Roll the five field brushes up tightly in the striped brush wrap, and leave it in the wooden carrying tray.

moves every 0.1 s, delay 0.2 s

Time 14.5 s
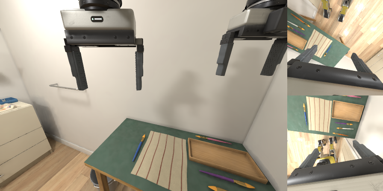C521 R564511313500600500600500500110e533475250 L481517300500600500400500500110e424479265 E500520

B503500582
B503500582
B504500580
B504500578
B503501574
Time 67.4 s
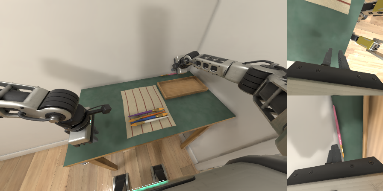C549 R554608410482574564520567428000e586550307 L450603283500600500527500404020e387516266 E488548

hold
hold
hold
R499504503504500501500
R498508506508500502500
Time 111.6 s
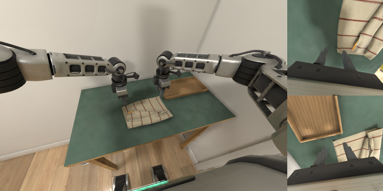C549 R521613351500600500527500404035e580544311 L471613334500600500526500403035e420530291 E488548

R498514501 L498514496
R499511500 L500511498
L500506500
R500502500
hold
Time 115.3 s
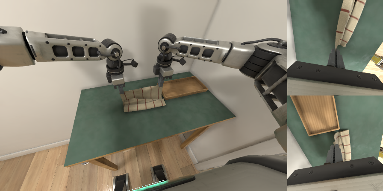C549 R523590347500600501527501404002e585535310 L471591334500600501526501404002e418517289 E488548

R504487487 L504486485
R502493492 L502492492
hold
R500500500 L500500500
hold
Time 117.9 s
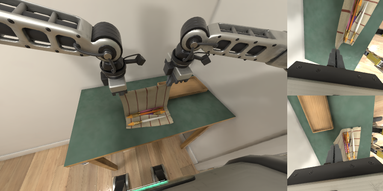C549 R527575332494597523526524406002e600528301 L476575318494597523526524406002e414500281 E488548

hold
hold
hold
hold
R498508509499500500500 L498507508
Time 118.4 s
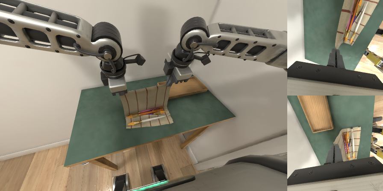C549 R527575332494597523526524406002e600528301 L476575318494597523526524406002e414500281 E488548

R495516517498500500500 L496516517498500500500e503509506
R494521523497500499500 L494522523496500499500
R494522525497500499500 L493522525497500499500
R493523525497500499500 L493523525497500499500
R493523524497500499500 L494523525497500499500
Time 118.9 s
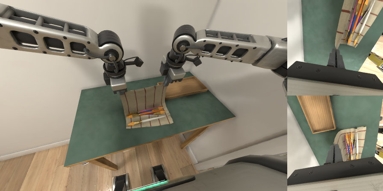C549 R525583341495598519526519405002e595531305 L473583327494598518526519405002e416507285 E488548

R493524525497500499500 L493523525497500499500
R494524525496500499500 L492523524497500499500
R493524524496500499500 L493524524496500498500
R493523524496500499500 L494524524496500498500
R494524523496500499500 L494524524496500499500
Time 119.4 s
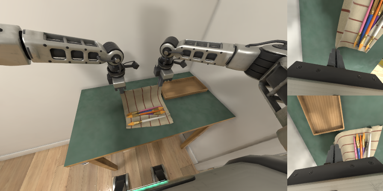C549 R521598356498599510526510404002e584537311 L469598342497599510527510404002e419519290 E488548

R494524523496500499500 L494524523496500499500
R494525524496500499500 L494525524496500499500
R493524524497500499500 L493524524496500499500
R493523523500500500500 L493523524499500500500
R494521523503500501500 L494521523503500501500
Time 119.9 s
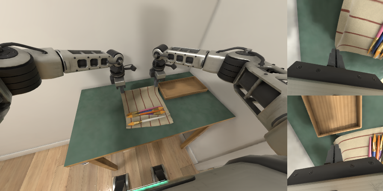C549 R518610368499600502526502404002e568543315 L466610353499600502527502404002e430534293 E488548

R495517521506500501500 L494517521506500502500
R495513517507500501500 L495513517507500502500
R497507509 L497507510505500501500
hold
hold
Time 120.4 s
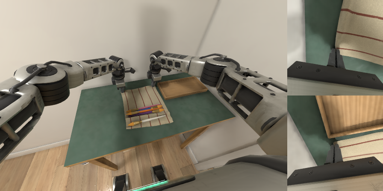C549 R515618377498600510526510404002e559548316 L463618363497600510526510404002e439542294 E488548

hold
hold
hold
R498500507506500502500 L498500507506500502500
R496500515512500504500 L496500514512500503500
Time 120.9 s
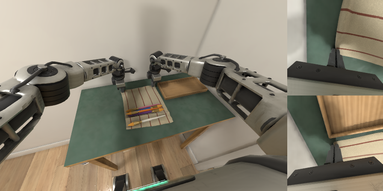C549 R515618378497599511526511404002e559548316 L463618363497599511526511404002e439542294 E488548

R496500518514500504500 L496500517514500503500
R495500517514500504500 L496499518514500504500
R496500516513500504500 L495499517513500504500
R496500514512500503500 L496499514512500503500
R497500509508500502500 L498500509508500502500
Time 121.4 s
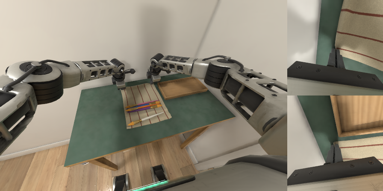C549 R512618387490593535525536410002e564549315 L461618372490593535525536410002e435540294 E488548

hold
hold
L500500500
hold
hold
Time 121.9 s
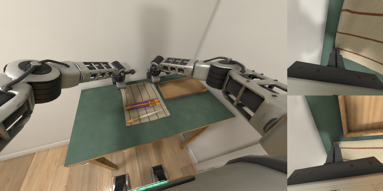C549 R512618388489591539524541412002e565549315 L460618374489591539524541412002e435539294 E488548

hold
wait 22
R503491492499500500500 L502491493499500500500
R505482484497500499500 L504482484497500499500
R506476479496500499500 L505476478496500499500
R506475476496500499500 L506476475496500499500
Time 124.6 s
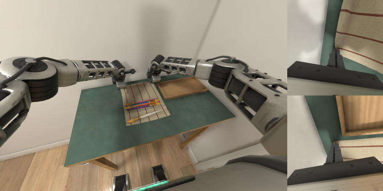C549 R513613383490592537525538411002e569547315 L462613369490592537525538411002e432535294 E488548

R507475474496500499500 L507475474496500499500e487470496
R507474474496500499500 L507474474496500499500e489473496
R507475474496500499500 L507474474496500499500e489477495
R507475474496500499500 L507475474496500499500e490478494
R507475474496500499500 L507475474496500499500
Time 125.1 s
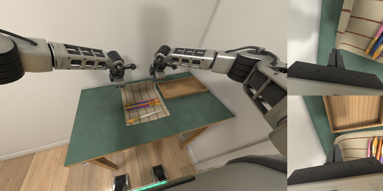C549 R517600371491595531525532409002e580539312 L465600357492595531525533409002e424520291 E488548

R507474474496500499500 L508474474496500499500
R507474474496500499500e514485494 L507474474496500499500
R507475474497500499500e513485494 L507475474497500499500
R507475474497500499500 L507475474497500499500
R507475474497500499500 L507475474497500500500
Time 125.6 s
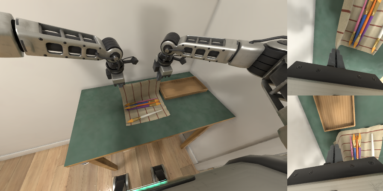C549 R521585355493597525526526407002e589532309 L470585341494597525525526407002e419509287 E488548

R507476476497500499500 L507476476497500500500
R506478478497500499500 L506478478497500500500
R505482481 L505482482498499499500
R504486486498500500500 L504487486
R502493493 L502493492499500500500
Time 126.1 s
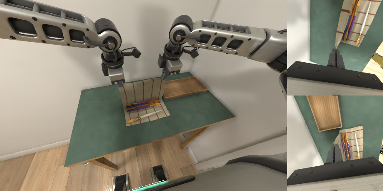C549 R524573343494598521526522406002e594527305 L473573329494598521526522406002e416501282 E488548

R501498498 L501498498
hold
hold
hold
hold
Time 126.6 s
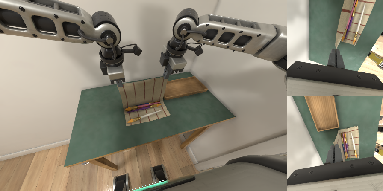C549 R525572342494598520526521406002e595526305 L473572328494598520526521406002e416500282 E488548

hold
hold
hold
hold
hold
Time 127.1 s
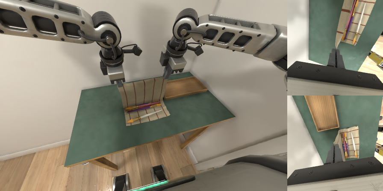C549 R525572342494598520526521406002e595526305 L473572328494598520526521406002e416500282 E488548

hold
hold
hold
hold
hold
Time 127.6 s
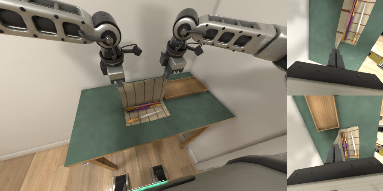C549 R525572342494598520526521406002e595526305 L473572328494598520526521406002e416500282 E488548

hold
hold
hold
hold
R497508509 L498508509
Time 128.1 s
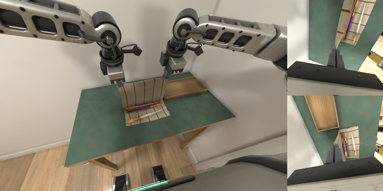C549 R525572342494598520526521406002e595526305 L473572328494598520526521406002e416500282 E488548

R495517518501500500500 L495517518501500500500
R494523524502500500500 L493523524502500500500
R493524525503500501500 L493524525503500501500
R493524525503500501500 L493524525503500501500
R493525526503500501500 L493525526503500501500
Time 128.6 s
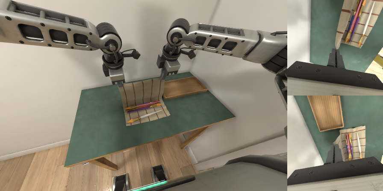C549 R522582353493597523526524406002e591530308 L470583339493597523526524406002e418506285 E488548

R493525526503500501500 L493525526503500500500
R493525526503500501500 L493525526503500500500
R493525526504500501500 L493525526503500501500
R493526525504500501500 L493526526504500501500
R493527525504500501500 L493526525504500501500
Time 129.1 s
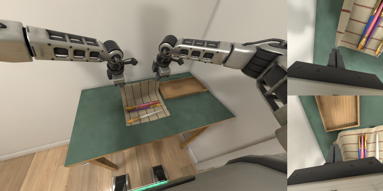C549 R518596367492596528525529408002e583537311 L466597353492596528526529408002e422517290 E488548

R493526525504500501500 L493526524505500501500
R493526525504500501500 L493526524505501501500
R493526525504500501500 L493526525504500501500
R493525524505500501500 L494525524504500501500
R494523522505500501500 L494522522504500501500
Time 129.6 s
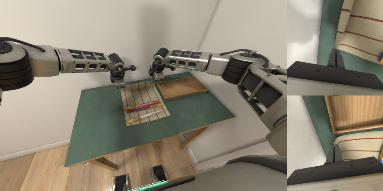C549 R514610379491594533525535410002e573544314 L463610365491594534525535410002e428530293 E488548

R495518518504500501500 L495518519504500501500
R496513514503500501500 L496514514503500501500
R498507508 L498507508
L499502503501500500500
L501500500501500500500
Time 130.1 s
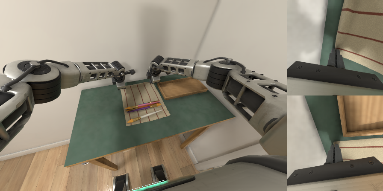C549 R512619388489592539525540412002e564550314 L460619374489592538524540412002e435540294 E488548

hold
hold
R500500500500500500522 L500500500500500500522
hold
hold
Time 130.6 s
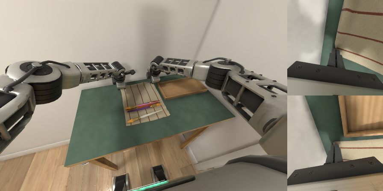C549 R512618388489591540525541412020e564549315 L460618374489591540524541412014e435540294 E488548

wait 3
R501501499 L500501499
R501490497498500500500 L501490497498500499500
R501476492496501499500 L500478492496500499500
R501471476493500498500 L493475479494500498500e476472498
R502477459490500498500e521482499 L486482464492500498500
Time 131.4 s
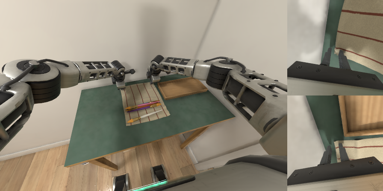C549 R512615387490592538525539411024e566547315 L461615373490592538525539411024e433536294 E488548

R503486450489500497500 L482491456491500498500
R503491447488500497500 L481496453490500497500
R502493446488500497500 L480497453490500497500
R500494446489500497500 L480497453490500497500
R495496446490498497500 L480498452490500498500
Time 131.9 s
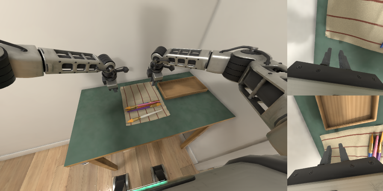C549 R514604361495598518526519405024e577540313 L451607350494597522526523406024e413523287 E488548

R491499448491497497500 L480497453490500498500
R486502449493496498500 L482497456491500498500e474491480
R482504451495495498500 L484498460491499498500e478491481
R482505455496495499500 L486498465492499498500
R483504460496495499500 L488499472494500498500
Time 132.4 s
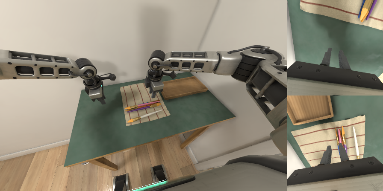C549 R509603335498600506531506405024e578540313 L442605328498600508526508404024e397518277 E488548

R486504467497496499500 L493500484
R489503474497497499500 L498500494498500500500
R495502485498498500500
hold
R500500500
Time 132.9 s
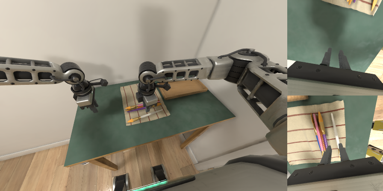C549 R501605317500600500539500408024e573542314 L438605318500600500527500404024e393517272 E488548

hold
hold
hold
R500511500500501500500
R500523500500502500500e498508499
R500525500500502500500
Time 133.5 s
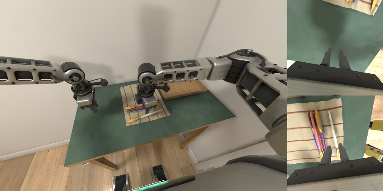C549 R501607317500600500538500408024e573543314 L438605318500600500527500404024e393517273 E488548

R500522500
R500518500500501500500
R500513499
R500507500
hold
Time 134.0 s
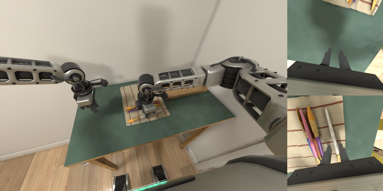C549 R501618317500600500536500407024e572548313 L438605318500600500527500404024e393517273 E488548

hold
hold
R500499500500500500476
hold
R500500500
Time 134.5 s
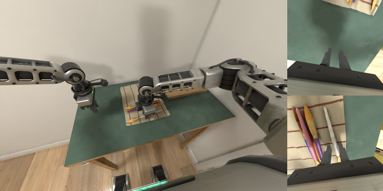C549 R501619317500600500536500407011e572548313 L438605318500600500527500404024e393517273 E488548

hold
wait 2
R500493500
R500482500
R499478507500501500500
R497484519500504500500
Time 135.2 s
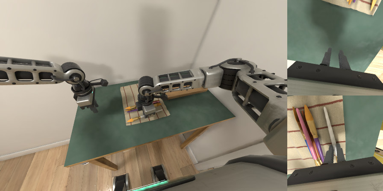C549 R501617317500600500536500407011e572547313 L438605318500600500527500404024e393517272 E488548

R496492526500506500500
R495497528500506500500
R496502523501505500500
R498508513
R500510505500501500500
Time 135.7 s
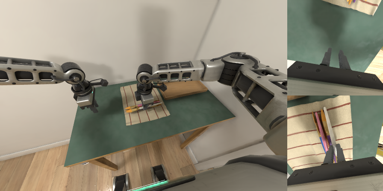C549 R500611328500600499528499404011e569545315 L438605318500600500527500404024e393517273 E488548

R500506502
hold
hold
hold
R501500500500500500510 L500500500500500500476
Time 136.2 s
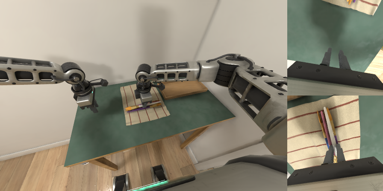C549 R499614330500600500526500404011e569546315 L438605318500600500527500404024e393517273 E488548

R501500500500500500506
hold
hold
hold
hold
hold
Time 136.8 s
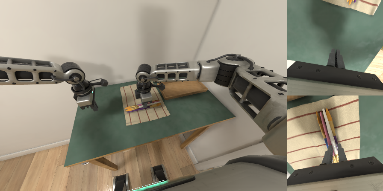C549 R500614330500600500526500404017e569546315 L438605318500600500527500404000e393517273 E488548

hold
R501494499
R504484498
R515482495 L506502501
R529491490 L517506503
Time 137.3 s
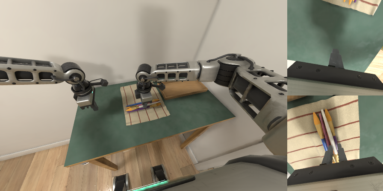C549 R500611330500600500526500404017e570544315 L438605318500600500527500404000e393517273 E488548

R539499486 L528510506
R542502485 L536512507
R539503486 L538512507
R535503488 L535512507
R530502489 L529514506
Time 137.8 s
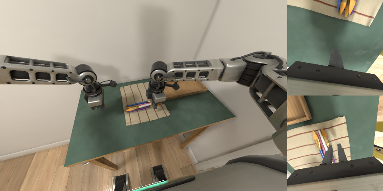C549 R518609324500600500526500404017e589542307 L451610320500600500527500404000e403521282 E488548

R525501491 L524515504
R517501494 L518514504
R508501497 L513512503
L508508502
hold
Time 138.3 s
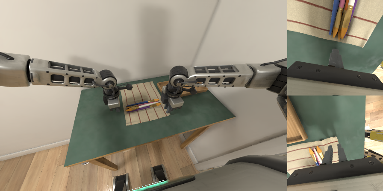C549 R531610319500600500526500404017e600541300 L465618323500600500527500404000e413527288 E488548

hold
L500500500
hold
L500500501500500500510
L501500503500500500508
L503500504
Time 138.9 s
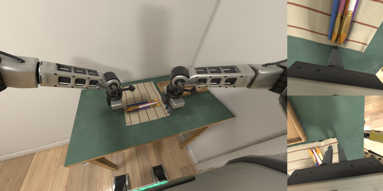C549 R531610319500600500526500404017e600541300 L466618324500600500527500404003e414528289 E488548

L505500503
L507500502
L507500502
L506500502
L505501501
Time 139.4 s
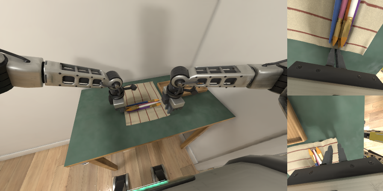C549 R531610319500600500526500404017e600541300 L469618325500600500527500404006e417529290 E488548

L504500501
L504500501
L503500501
hold
L498495499
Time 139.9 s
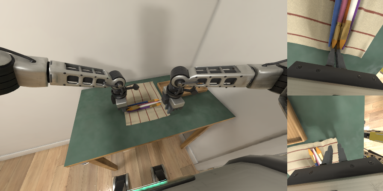C549 R531610319500600500526500404017e599541301 L471619326500600500527500404006e419529290 E488548

L494488495e494486497
L497482487e491481495
Re500496501 L506479477
L515483470
L518492467
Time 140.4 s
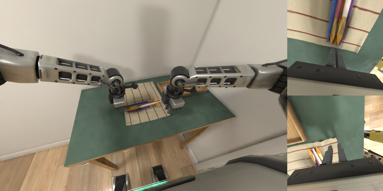C549 R531609319500600500526500404017e600541301 L472610319500600500527500404006e416522289 E488548

L517499469
L514501473
L510501481
hold
L501500499
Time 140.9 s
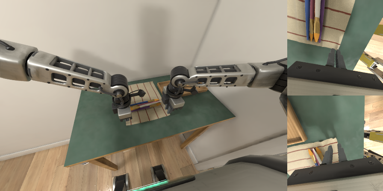C549 R531609319500600500526500404017e599540301 L479610305500600500527500404006e419519289 E488548

hold
hold
R500509499500500500518 L500509499500500500529
R501518499 L500518499
R501521499 L500520499
R500517499 L500517499
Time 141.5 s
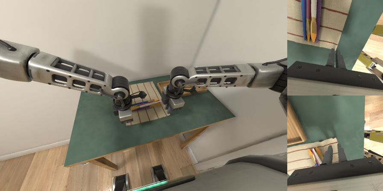C549 R531612319500600500526500404033e599542301 L480612305500600500527500404032e420521290 E488548

R500513499 L500514499
R500510500 L500510500
R500506500 L500505500
hold
hold
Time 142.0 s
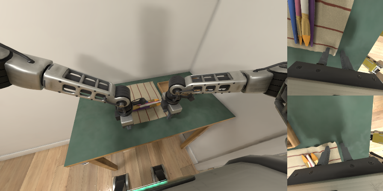C549 R531620319500600500526500404035e598545301 L480620305500600500527500404035e421525291 E488548

R501502500500500500465 L500502500500500500465
hold
hold
hold
hold
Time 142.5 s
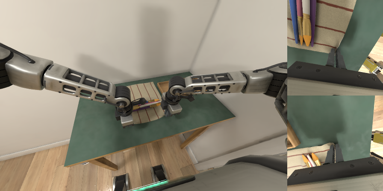C549 R531620319500600501526501404002e598545301 L480620305500600501527501404002e421525291 E488548

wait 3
R503498491 L502498491
R505494483 L504494483
R506493479 L506494479
R506496478 L506496478e505494501
R506498478 L506497477e505494501
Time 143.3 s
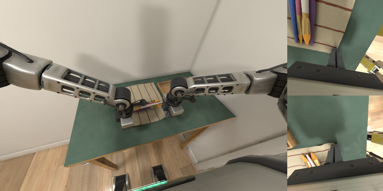C549 R533618313500600501526501404002e601544299 L481618299500600501527501404002e421524291 E488548

R506495480 L506496479e505495501
R502488490 L503489491
R499483504499500500500 L499482504499501500500
R497482512497500499500 L497481511497500499500
R496483515496500498500 L496483514496500499500
